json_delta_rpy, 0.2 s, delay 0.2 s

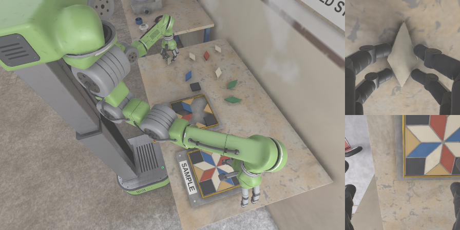R 401 -516 192, 0 0 -100, 0 100 0, 126, tips 18 -74 147, 18 74 147, -18 74 147, -18 -74 147. L 403 383 24, 0 0 -100, 80 -60 0, 26, tips 18 21 146, 18 -21 145, -18 -21 145, -18 20 146. Base. Camera 176 -620 867, 11 54 -83, 96 -29 -6

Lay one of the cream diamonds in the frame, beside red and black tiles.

{"left": {"grip": 0.09, "thumb": {"thumb_x": -0.1, "thumb_y": -2.5, "thumb_z": -1.1}, "index": {"index_x": 0.0, "index_y": 3.3, "index_z": -1.2}, "middle": {"middle_x": 0.0, "middle_y": 3.4, "middle_z": -1.2}, "ring": {"ring_x": 0.0, "ring_y": -2.2, "ring_z": -1.1}}}
